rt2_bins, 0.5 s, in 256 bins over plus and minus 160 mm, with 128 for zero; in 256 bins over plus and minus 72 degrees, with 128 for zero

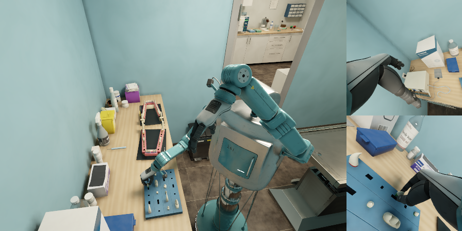R 478 -373 65, 0 0 -100, 80 -60 0, 1, tips 15 36 125, 16 59 126, 6 44 66. L 485 -5 693, 8 0 -100, -100 0 -8, 96, tips 15 12 123, 21 -106 124, 4 -106 125. Base. Camera 873 234 1108, -59 -56 -58, -69 73 -1

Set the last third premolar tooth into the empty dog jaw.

0 75 54 174 128 129 127 255 128 128 128 128 128 128 128 129 127 128 128 128 128 128 128 0 128 128 128 128 128 128 128 128 128 128 128 128
